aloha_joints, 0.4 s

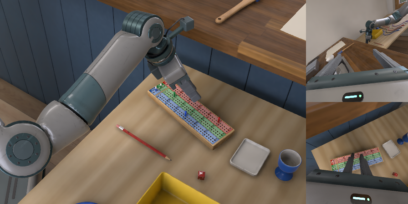R joints 52 20 -47 87 -146 85 32, 782 -121 69, 50 10 -86, 21 -98 0, 22. L joints 50 64 -40 102 -55 47 -71, 660 269 320, 42 -86 -29, -88 -32 -34, 128. Torso joints 613. Camera 605 -835 797, 7 69 -72, 100 -9 1
[0.874, 1.120, -0.701, 1.772, -0.955, 0.828, -1.231, 1.00, 0.914, 0.349, -0.828, 1.522, -2.550, 1.482, 0.556, 0.17, 0.613]

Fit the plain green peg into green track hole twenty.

[0.875, 1.119, -0.702, 1.772, -0.957, 0.828, -1.229, 1.00, 0.874, 0.322, -0.864, 1.636, -2.593, 1.546, 0.644, 0.17, 0.613]
